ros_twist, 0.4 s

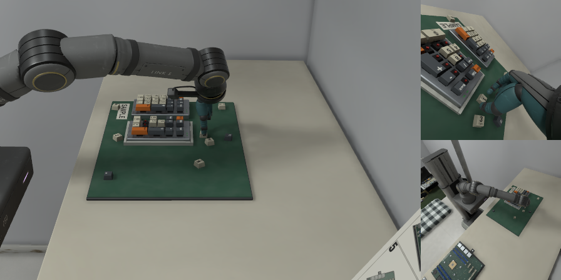R 572 196 33, 0 0 -100, 7 100 0, 12, tips 12 22 105, 13 57 106, 6 36 62. Base. Camera 520 -911 607, 5 87 -48, 100 -4 3

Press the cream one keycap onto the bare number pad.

twist: {linear: {x: -0.002, y: 0.001, z: -0.014}, angular: {x: 0.00, y: 0.00, z: 0.00}}
gripper: {position: 0.012}
thumb: {thumb_x: 0.000, thumb_y: 0.000, thumb_z: 0.000}
index: {index_x: 0.000, index_y: 0.000, index_z: 0.000}
middle: {middle_x: 0.000, middle_y: 0.000, middle_z: 0.000}
cmd_vel: {linear: {x: 0.000, y: 0.000}, angular: {z: 0.000}}
